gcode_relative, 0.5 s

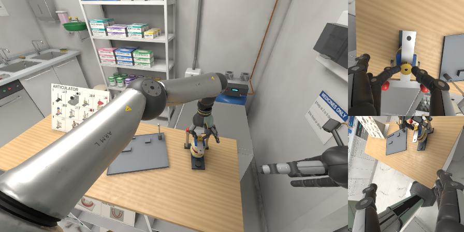R 392 -187 364, 20 64 -74, 42 -74 -52, 126, tips 0 -75 145, 23 74 147, 0 74 147, -23 74 147. L 665 17 157, -1 0 -100, -20 98 0, 21, tips 0 21 144, 23 -82 143, 0 -18 145, -23 -83 143. Base. Camera 138 18 695, 76 19 -62, 24 -97 0

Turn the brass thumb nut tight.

T2 G91 G1 X-0.3 Y-0.8 Z-1.4 A-0.4 B-0.1 C-14.2 S6.5
T2 M100 (thumb) 0.0 -1.4 -0.7
T2 M100 (index) 0.0 3.8 1.5
T2 M100 (middle) 0.0 2.7 -3.0
T2 M100 (ring) 0.0 3.1 1.1
